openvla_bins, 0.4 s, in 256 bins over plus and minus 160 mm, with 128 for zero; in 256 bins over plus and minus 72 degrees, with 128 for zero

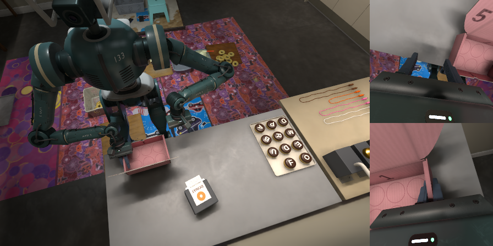R -301 224 918, 20 91 35, -96 26 -13, 9. L -17 46 885, 10 65 75, -95 28 -12, 66. Base. Camera 946, -2 -48 -88

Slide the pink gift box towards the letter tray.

128 128 128 128 128 128 3 157 123 127 128 128 128 154 128 128 128
